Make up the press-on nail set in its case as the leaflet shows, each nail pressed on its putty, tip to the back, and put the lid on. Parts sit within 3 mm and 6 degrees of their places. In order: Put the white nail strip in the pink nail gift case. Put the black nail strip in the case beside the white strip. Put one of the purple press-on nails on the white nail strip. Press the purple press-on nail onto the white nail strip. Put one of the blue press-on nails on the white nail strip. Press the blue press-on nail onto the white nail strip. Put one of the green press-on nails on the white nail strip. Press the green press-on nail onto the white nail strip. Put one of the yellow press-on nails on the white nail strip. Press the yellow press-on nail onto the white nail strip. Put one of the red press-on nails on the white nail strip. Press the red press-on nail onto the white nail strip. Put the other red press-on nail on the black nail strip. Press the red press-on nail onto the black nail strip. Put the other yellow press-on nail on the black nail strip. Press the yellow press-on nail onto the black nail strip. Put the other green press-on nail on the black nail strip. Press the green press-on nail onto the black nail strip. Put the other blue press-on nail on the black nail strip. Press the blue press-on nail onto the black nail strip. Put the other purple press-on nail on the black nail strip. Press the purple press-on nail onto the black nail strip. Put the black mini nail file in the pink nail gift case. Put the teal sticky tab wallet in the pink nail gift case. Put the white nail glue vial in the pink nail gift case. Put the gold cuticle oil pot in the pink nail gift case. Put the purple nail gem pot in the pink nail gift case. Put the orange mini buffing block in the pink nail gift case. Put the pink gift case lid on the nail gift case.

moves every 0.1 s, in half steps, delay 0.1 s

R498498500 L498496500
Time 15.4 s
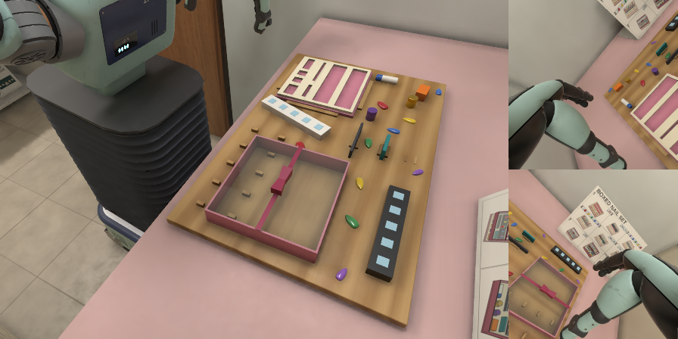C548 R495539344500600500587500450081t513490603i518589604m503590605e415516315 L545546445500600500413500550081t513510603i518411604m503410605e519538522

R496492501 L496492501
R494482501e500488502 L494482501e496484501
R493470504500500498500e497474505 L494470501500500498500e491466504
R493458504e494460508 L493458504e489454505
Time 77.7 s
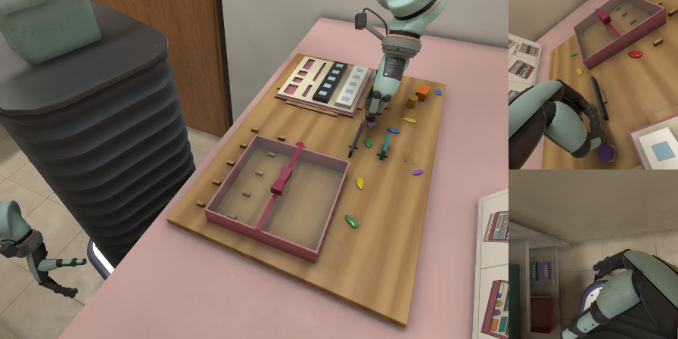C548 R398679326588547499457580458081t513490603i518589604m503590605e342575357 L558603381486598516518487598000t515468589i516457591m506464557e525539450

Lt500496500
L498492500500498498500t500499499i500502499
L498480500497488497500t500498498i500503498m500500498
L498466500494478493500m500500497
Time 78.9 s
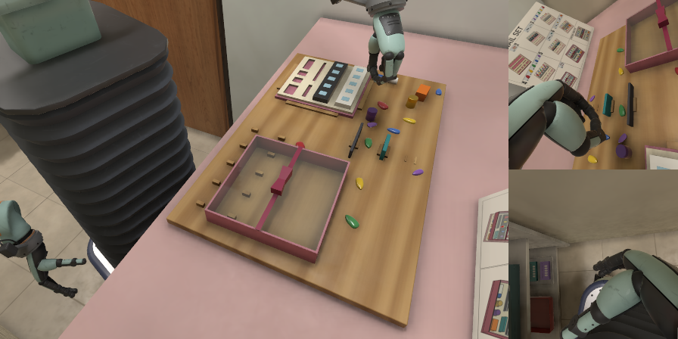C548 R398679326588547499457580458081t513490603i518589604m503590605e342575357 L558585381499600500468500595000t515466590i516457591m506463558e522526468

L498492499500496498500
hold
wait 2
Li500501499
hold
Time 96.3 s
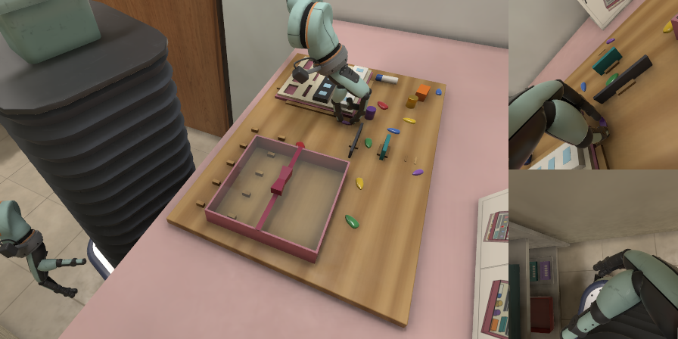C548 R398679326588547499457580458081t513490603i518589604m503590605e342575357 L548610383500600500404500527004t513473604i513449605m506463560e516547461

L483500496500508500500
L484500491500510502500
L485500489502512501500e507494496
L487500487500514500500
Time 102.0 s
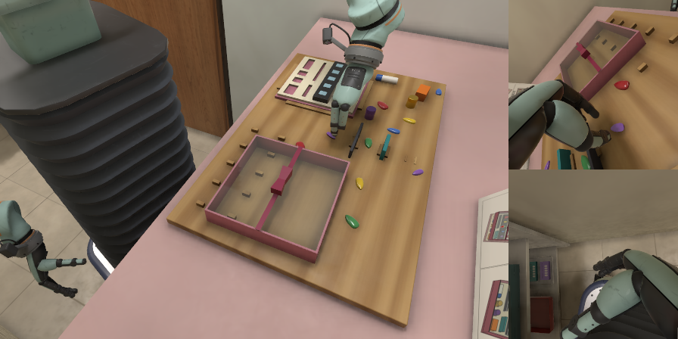C548 R398679326588547499457580458081t513490603i518589604m503590605e342575357 L541604370499600500547500588012t512478604i513443605m506463562e529529449

L499494496500556500500
L501492496500548500500
L500494498500534500500
L500496498502524500500
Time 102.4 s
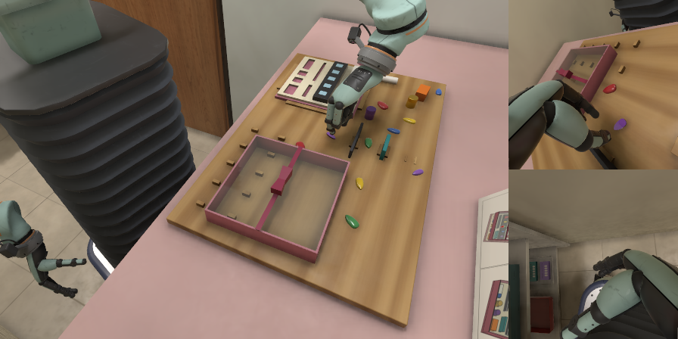C548 R398679326588547499457580458081t513490603i518589604m503590605e342575357 L541603370499600500577501564012t512478604i513443605m506463562e530532442

hold
hold
hold
hold
L498496500e493516506
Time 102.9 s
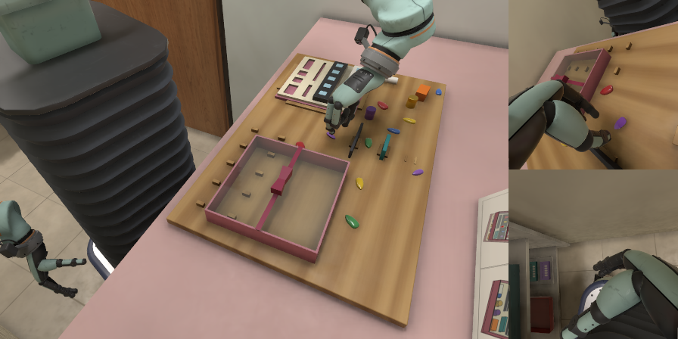C548 R398679326588547499457580458081t513490603i518589604m503590605e342575357 L542603370499600501579500562012t512478604i513443605m506463562e530532440

Le483540508
Le477552507
Le474554502
Le473554498
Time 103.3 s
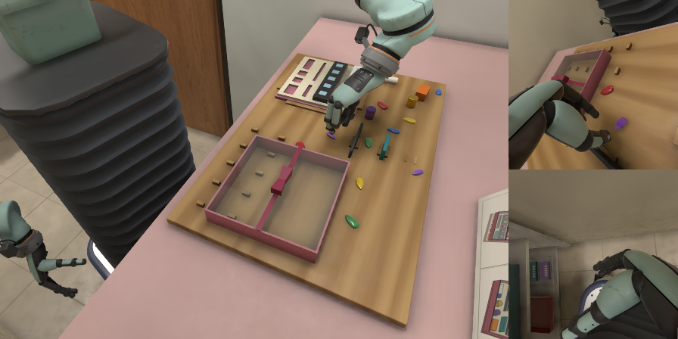C548 R398679326588547499457580458081t513490603i518589604m503590605e342575357 L542603370499600501579500562012t512478604i513443605m506463562e525542441

Le470554493
Le468554487
Le472542486
hold
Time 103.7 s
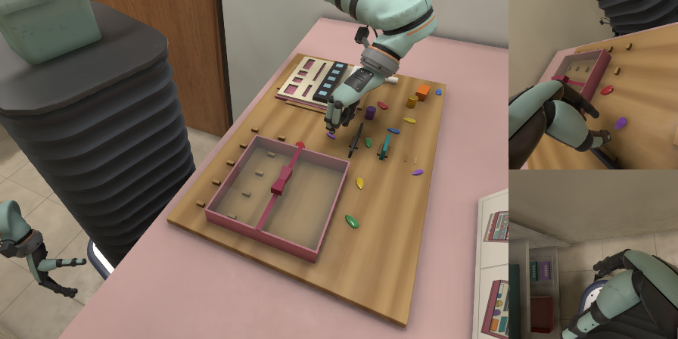C548 R398679326588547499457580458081t513490603i518589604m503590605e342575357 L541603370499600500578500562012t512478604i513443605m506463562e519553439

hold
L493504506500498498500t501499500
L489512513500496498500
L489514513500496498500t500498500i500502500m500500499
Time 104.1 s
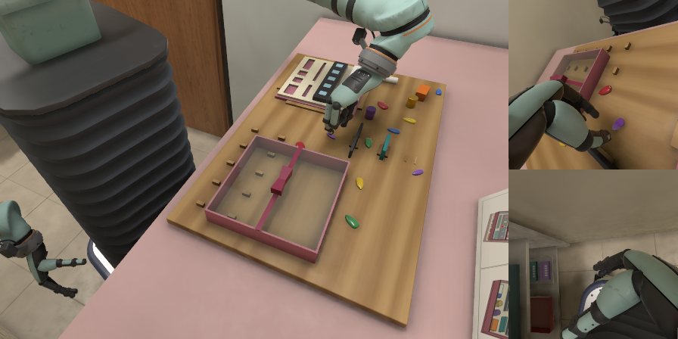C548 R398679326588547499457580458081t513490603i518589604m503590605e342575357 L540605371500600501577499563011t513477604i513443605m506463562e517554440

L490514510501496498500t500500501i500501500m499500500
L492516508t500498500i500502500m500500499
L494516508500498498500t500499500i500501500m500500501
L497512503t500497499i500502500m500500501
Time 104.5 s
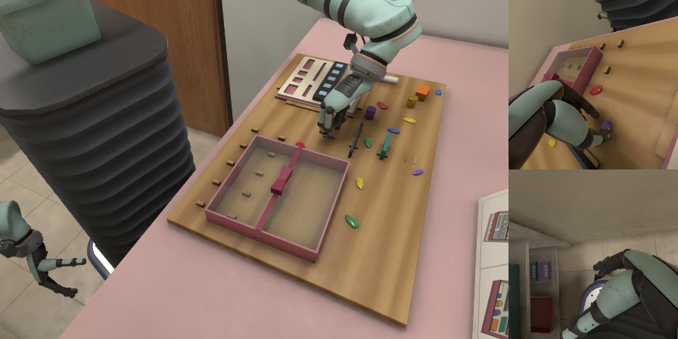C548 R398679326588547499457580458081t513490603i518589604m503590605e342575357 L539609373501600501576498565009t513476604i513445605m505464562e515556443

L498508500m500500499
L498504500t500499500i500501500m500499500
Lt500499500i500501500m500500499
Lt500499500m500500499
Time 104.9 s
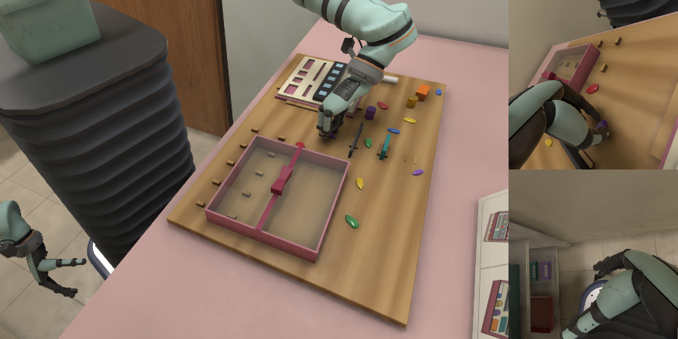C548 R398679326588547499457580458081t513490603i518589604m503590605e342575357 L539610373502600500576499565007t513474604i513447605m505463562e515557443

Lt500501500i500500501m500500501
Lt500499500i500501500
Lt500497500i500504500
Li501505500
Lt500497500
Lt500497501i501506500
Lt500497501i501507500
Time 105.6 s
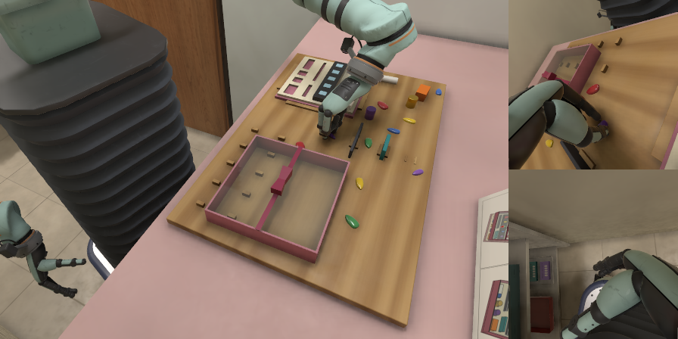C548 R398679326588547499457580458081t513490603i518589604m503590605e342575357 L539610373502600500576499565002t513471604i513449606m505463562e515557443

Lt500496500i501507499
Lt500494500i501509499
Lt500498499i501506498
Lt500494498i501508498m500500498
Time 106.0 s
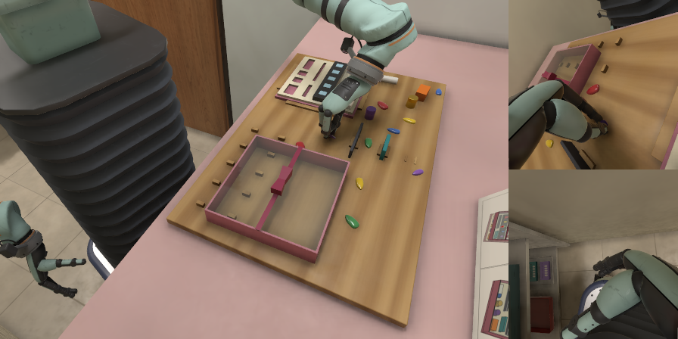C548 R398679326588547499457580458081t513490603i518589604m503590605e342575357 L539610373502600500576499565000t513467605i513453606m505463562e515557443

Lt500493497i501509497m500500497
hold
Lt501493498i502509497m500500497
hold
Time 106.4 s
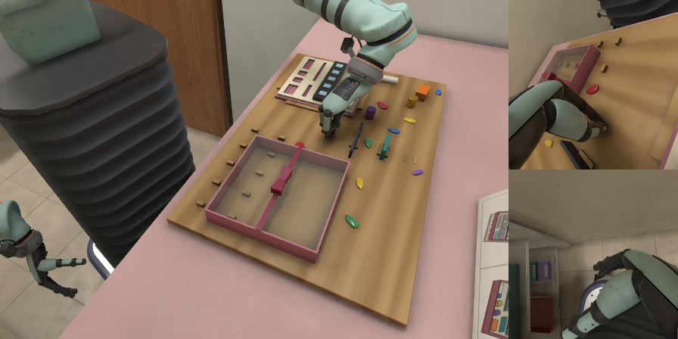C548 R398679326588547499457580458081t513490603i518589604m503590605e342575357 L539610373502600500576499565000t513467604i514454606m505463560e515557443

Lm500500497
hold
hold
Lm500500498
hold
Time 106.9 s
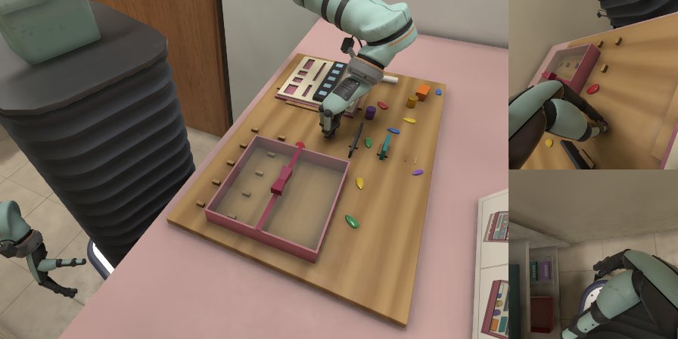C548 R398679326588547499457580458081t513490603i518589604m503590605e342575357 L539610373502600500576498565000t513466604i514454606m505463555e515557443

hold
L503502503500500502500
L505500503499500506500
L507500504491500512500
L507498504482500521500
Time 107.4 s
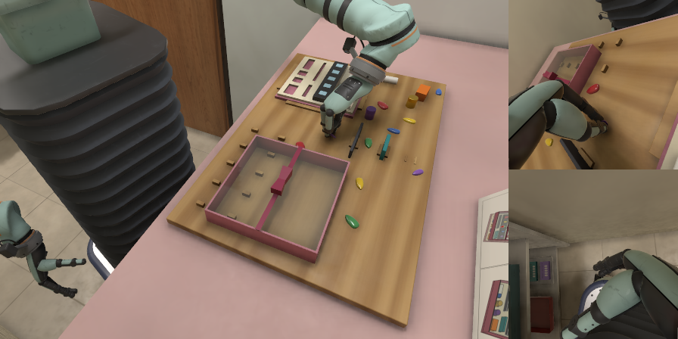C548 R398679326588547499457580458081t513490603i518589604m503590605e342575357 L540610373494600496576507565000t513466605i515454606m505463555e515557442

L506498507481500523500
L505500505479500523500
L505500505479500525500
L505500505479500525500
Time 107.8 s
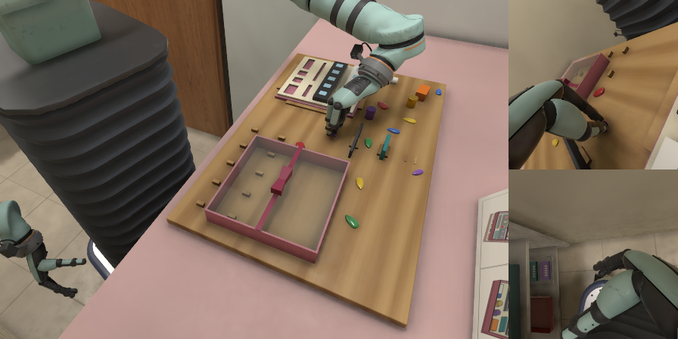C548 R398679326588547499457580458081t513490603i518589604m503590605e342575357 L540609374478596482573528563000t513466604i515455606m505463555e515557439

L505500503479500523500
L503502503480500521500
L500500502489500513500
L498500500
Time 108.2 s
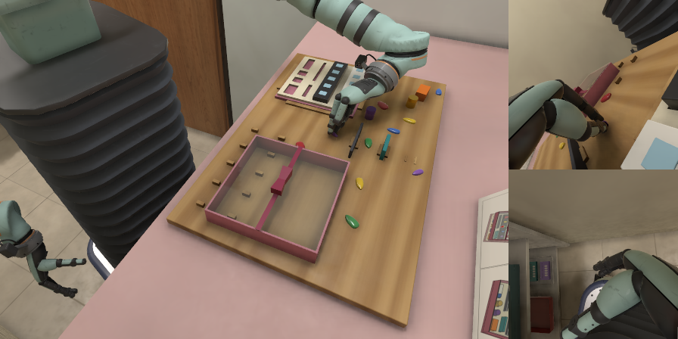C548 R398679326588547499457580458081t513490603i518589604m503590605e342575357 L541609374465589470567546558000t513466604i515455606m505463555e516557433

hold
L498500499500500500500t502494498m500499499
hold
hold
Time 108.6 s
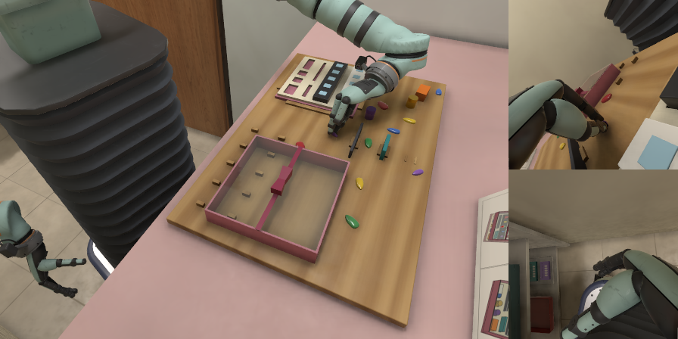C548 R398679326588547499457580458081t513490603i518589604m503590605e342575357 L541609374465588470567547558000t513465604i515455606m505462554e516557433

L500500502t502496499i500506498
L503498503t500499499i500502499
L503498505t500501500i501500500
L506496507t500502500i501499500
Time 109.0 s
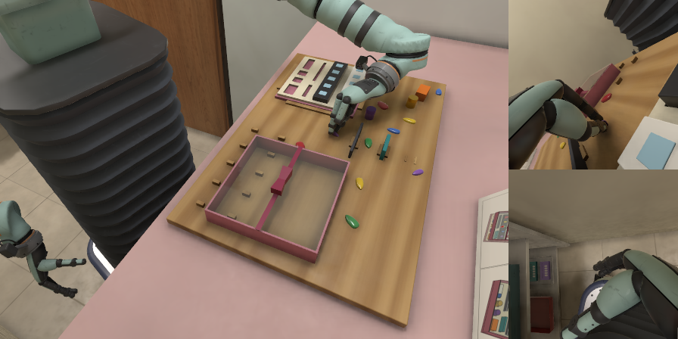C548 R398679326588547499457580458081t513490603i518589604m503590605e342575357 L542609375464588470567547558000t513466604i515453606m505462554e517557433

L506496507t500503501i500499500
L506496507t500503500i500498499
L506496507t500507500i499494499m500501502
L505496505t500511500i499494499m500501504
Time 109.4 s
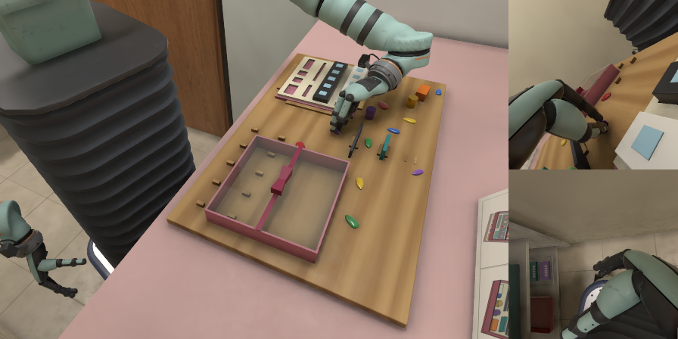C548 R398679326588547499457580458081t513490603i518589604m503590605e342575357 L543609376464588470567547558000t513468604i515451605m505462554e517556432

L503494503502500500500t499511500i498495500m500500505
L503494503505500497500t499510501i499498500m500500502
L500488502513500487500t499509501m500500502
L498480499519500477500m500500502
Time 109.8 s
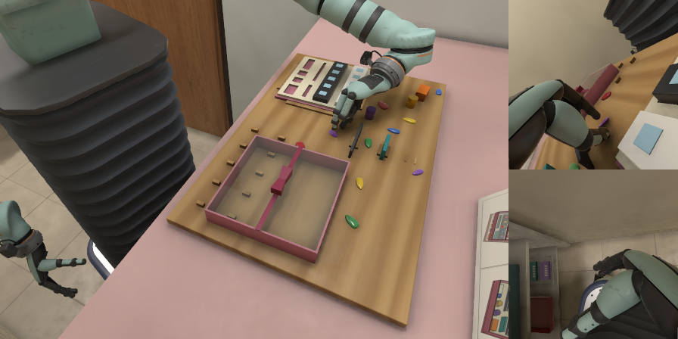C548 R398679326588547499457580458081t513490603i518589604m503590605e342575357 L544608377469591474569541560011t512478604i513446605m506463558e518555435

L495474497522500472500t500500501
L495474495523500474500t501496500m500500502
L498486490523502484500t501495500
L500498484525504494500t500496500m500500502
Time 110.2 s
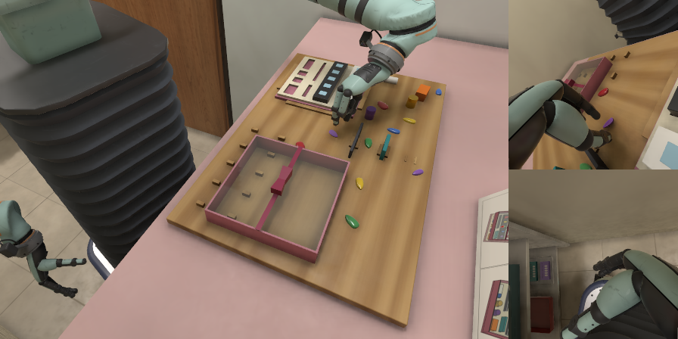C548 R398679326588547499457580458081t513490603i518589604m503590605e342575357 L544604376485599491575517565010t513477605i513446605m506463561e518553441

L504504481528502498500
L504506481526502498500t500499500
L502506483522502497500
L501502487518500498500
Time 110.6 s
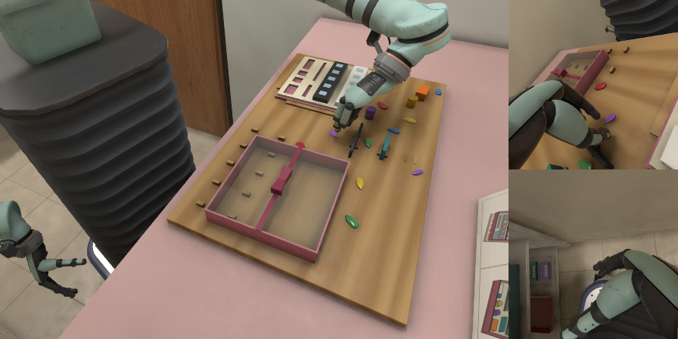C548 R398679326588547499457580458081t513490603i518589604m503590605e342575357 L545606373487599511576503565008t513475605i513446605m506463562e521550432

hold
hold
L498498500
hold
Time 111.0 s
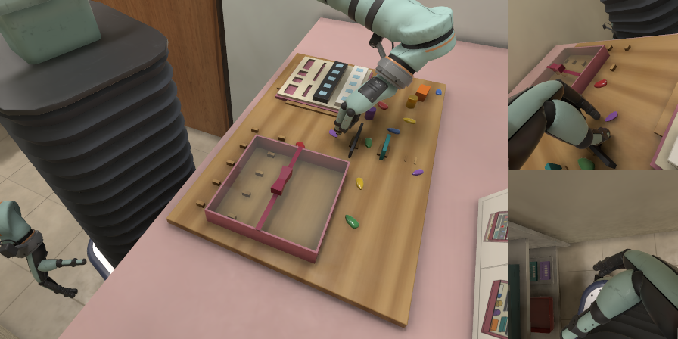C548 R398679326588547499457580458081t513490603i518589604m503590605e342575357 L545607372487598515576500565008t513475605i513446605m506463562e522550429

L498496500500502498500
L491496504493508496500
L483498506485514495500
L481498508482516494500
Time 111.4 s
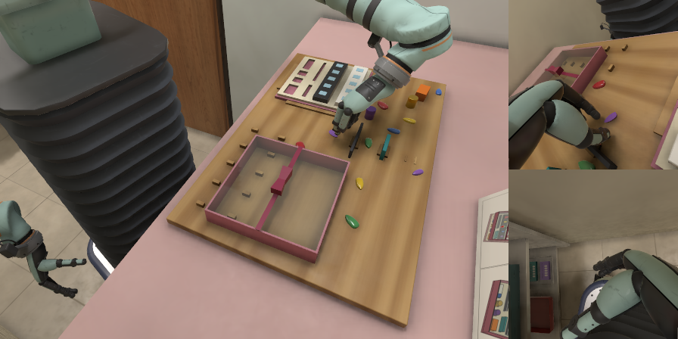C548 R398679326588547499457580458081t513490603i518589604m503590605e342575357 L544607373490599510579502561008t513475605i513446605m506463562e521551432

L482498510482514494500
L483502508485514495500
L487506505487512497500
L490510502492508500500
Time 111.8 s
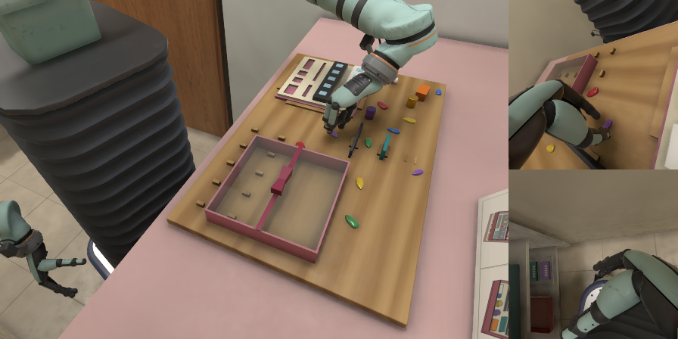C548 R398679326588547499457580458081t513490603i518589604m503590605e342575357 L541608374495600499585505552008t513475605i513446605m506463562e518554438

L494510501496504501500
L496506501
L498500500
hold
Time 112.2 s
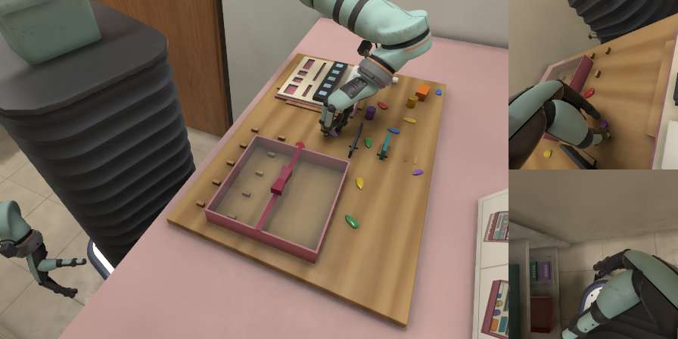C548 R398679326588547499457580458081t513490603i518589604m503590605e342575357 L540609374494600497586507550008t513475605i513446605m506463562e518555437

hold
Lt500495500i500504500
hold
Lt500494500i500505500
Lt500494500i500505500
Lt500494500i501505500
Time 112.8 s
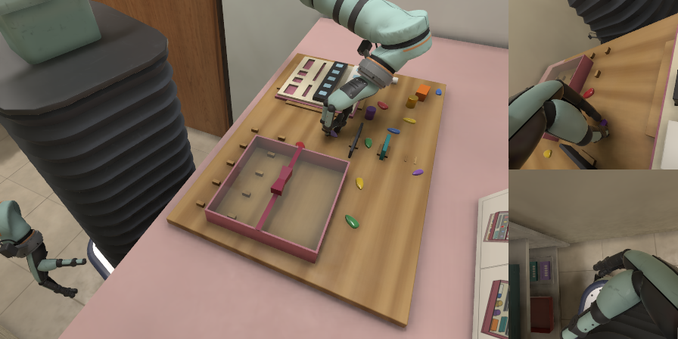C548 R398679326588547499457580458081t513490603i518589604m503590605e342575357 L540609374494600497586506550002t513471605i513450605m506463562e518555437

Lt500494500i501505500
Lt500499499i501506499
Lt500495498i500504498
Lt501493497i501505497m500500497
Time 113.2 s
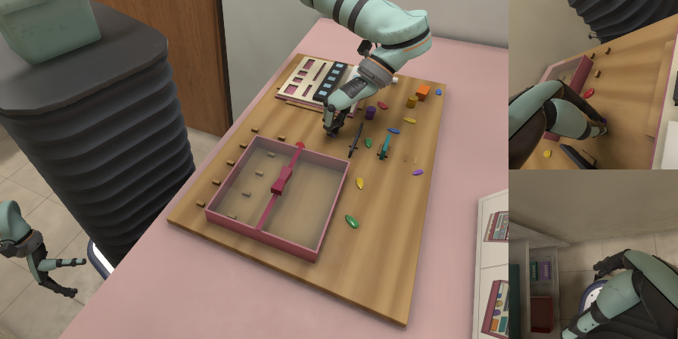C548 R398679326588547499457580458081t513490603i518589604m503590605e342575357 L540609374494600497586507550000t512468605i514455606m506463562e518555437

Li501504498
Li501506498
Lm500500497
Lt500495499
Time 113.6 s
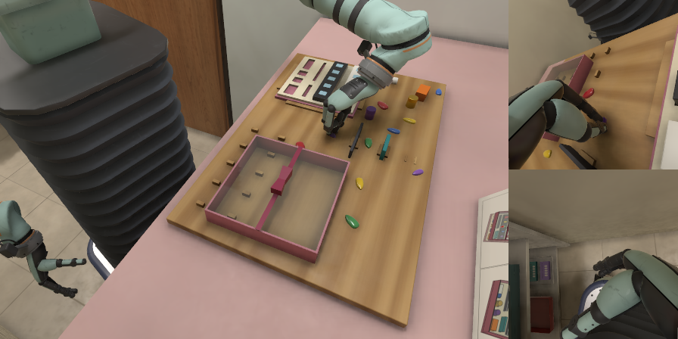C548 R398679326588547499457580458081t513490603i518589604m503590605e342575357 L540610374494600497586507550000t513466604i514454605m506463559e518555437

hold
Lm500500498
hold
hold
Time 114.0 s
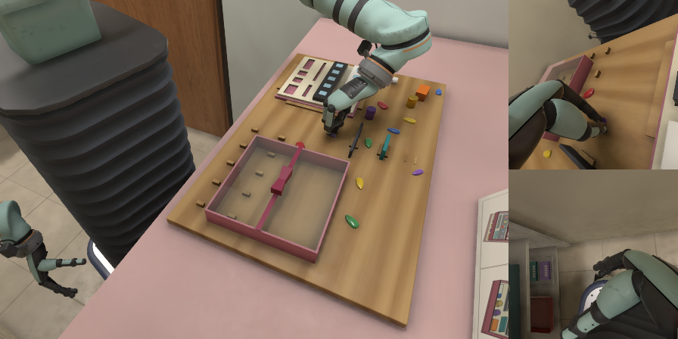C548 R398679326588547499457580458081t513490603i518589604m503590605e342575357 L540609374494600497586507550000t513467605i514454605m506463556e518555437

hold
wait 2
L496498499509498484500
L493498497516498470500
L493498497517500467500
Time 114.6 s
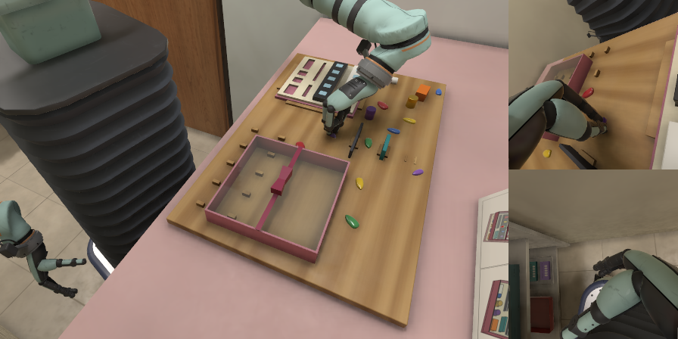C548 R398679326588547499457580458081t513490603i518589604m503590605e342575357 L540609374502600502586497551000t513467605i514454605m506463556e517555440

L493498497516500472500
L498498499509500484500t500494498
Li501504499
hold
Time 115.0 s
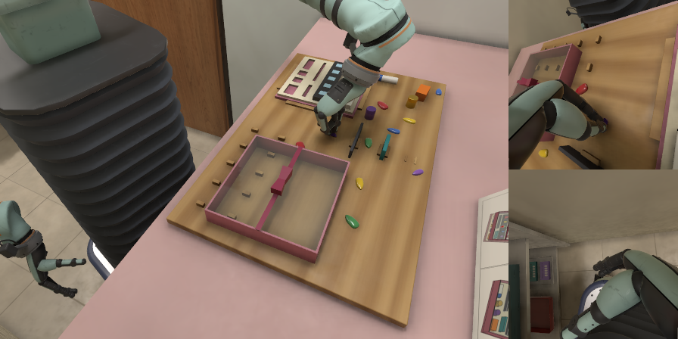C548 R398679326588547499457580458081t513490603i518589604m503590605e342575357 L540609374519598510584479550000t513465604i514456605m506463556e518554441

L500498500500500500500
hold
L498498500500500502500t500499499i500501499m500500502
L496498499499500504500t500505500i499496500m500501504
